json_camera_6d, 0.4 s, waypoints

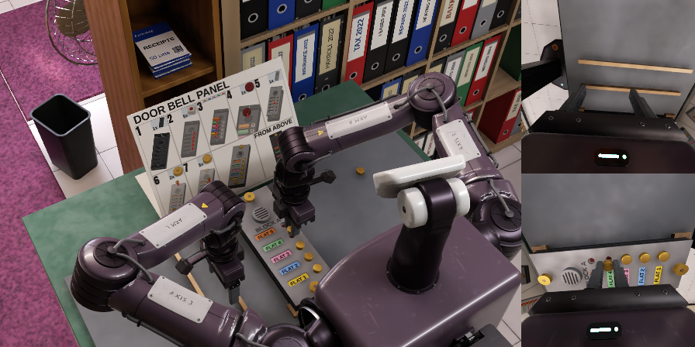R 74 126 1667, 0 64 77, 50 67 -55, 18. L -80 236 1524, 0 64 77, -51 -66 55, 80. Base. Camera 1441, 0 -64 -77
{"right": {"position": [0.074, 0.126, 1.667], "rotation": [0.864, -0.388, 0.321, 0.504, 0.665, -0.551], "gripper": 0.018}, "left": {"position": [-0.080, 0.236, 1.524], "rotation": [-0.863, 0.389, -0.323, -0.506, -0.663, 0.552], "gripper": 0.080}, "base": [0.000, 0.000, 0.000]}

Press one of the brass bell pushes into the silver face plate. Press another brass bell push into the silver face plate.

{"right": {"position": [0.076, 0.132, 1.673], "rotation": [0.864, -0.389, 0.320, 0.504, 0.665, -0.551], "gripper": 0.000}, "left": {"position": [-0.079, 0.236, 1.523], "rotation": [-0.863, 0.389, -0.323, -0.506, -0.662, 0.553], "gripper": 0.080}, "base": [0.000, 0.000, 0.000]}
